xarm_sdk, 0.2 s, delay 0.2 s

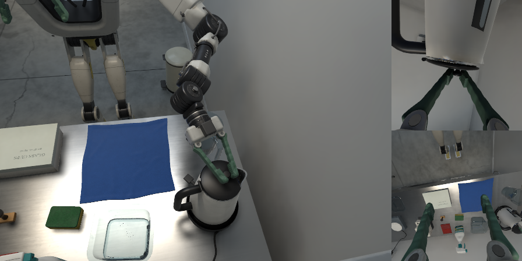R 433 9 1358, 0 0 -100, 0 100 0, 124. L 859 462 1146, 90 32 -28, -33 94 2, 16. Camera 1098 284 1746, -54 16 -82, 18 98 7
right.set_servo_cartesian([433.1, 9.3, 1357.7, 179.9, 0.0, 179.9])
right.set_gripper_position(850)
left.set_servo_cartesian([859.0, 461.6, 1145.9, 176.3, 73.9, -164.2])
left.set_gripper_position(110)

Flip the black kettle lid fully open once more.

right.set_servo_cartesian([433.2, 8.8, 1357.7, 179.9, 0.0, 179.8])
left.set_servo_cartesian([859.7, 451.9, 1161.5, 134.8, 71.4, -204.2])
left.set_gripper_position(49)
